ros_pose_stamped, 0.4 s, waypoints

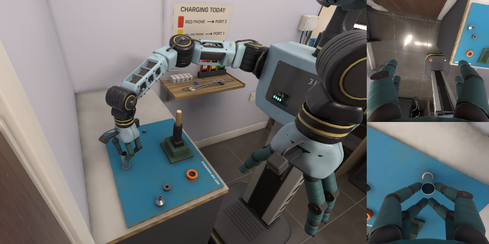R 586 -263 69, 0 0 -100, 30 -95 0, 21, tips 19 -18 131, 19 19 131, -19 7 131, -19 -7 131. L 457 176 303, 0 0 -100, 0 -100 0, 112, tips 19 66 131, 19 -66 131, -19 -66 131, -19 66 131. Base. Camera 729 237 586, -48 -64 -59, -83 55 7
right_pose: {position: {x: 0.5862, y: -0.2627, z: 0.0690}, orientation: {x: 0.988, y: 0.154, z: 0.000, w: 0.001}}
right_gripper: {position: 0.0206}
right_thumb: {thumb_x: 0.0185, thumb_y: -0.0179, thumb_z: 0.1307}
right_index: {index_x: 0.0186, index_y: 0.0188, index_z: 0.1308}
right_middle: {middle_x: -0.0186, middle_y: 0.0066, middle_z: 0.1308}
right_ring: {ring_x: -0.0186, ring_y: -0.0069, ring_z: 0.1308}
left_pose: {position: {x: 0.4573, y: 0.1756, z: 0.3027}, orientation: {x: -1.000, y: -0.001, z: 0.001, w: 0.000}}
left_gripper: {position: 0.1117}
left_thumb: {thumb_x: 0.0186, thumb_y: 0.0661, thumb_z: 0.1310}
left_index: {index_x: 0.0186, index_y: -0.0661, index_z: 0.1311}
left_middle: {middle_x: -0.0186, middle_y: -0.0661, middle_z: 0.1311}
left_ring: {ring_x: -0.0186, ring_y: 0.0661, ring_z: 0.1310}
base: {forward: 0.0000, left: 0.0000, turn_left: 0.000}

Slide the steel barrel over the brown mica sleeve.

right_pose: {position: {x: 0.5846, y: -0.2631, z: 0.0814}, orientation: {x: 0.988, y: 0.154, z: 0.000, w: 0.001}}
right_gripper: {position: 0.0033}
right_thumb: {thumb_x: 0.0185, thumb_y: -0.0049, thumb_z: 0.1257}
right_index: {index_x: 0.0186, index_y: -0.0012, index_z: 0.1228}
right_middle: {middle_x: -0.0186, middle_y: -0.0104, middle_z: 0.1208}
right_ring: {ring_x: -0.0186, ring_y: 0.0101, ring_z: 0.1208}
left_pose: {position: {x: 0.4573, y: 0.1756, z: 0.3028}, orientation: {x: -1.000, y: -0.001, z: 0.001, w: 0.000}}
base: {forward: -0.0001, left: -0.0001, turn_left: 0.000}
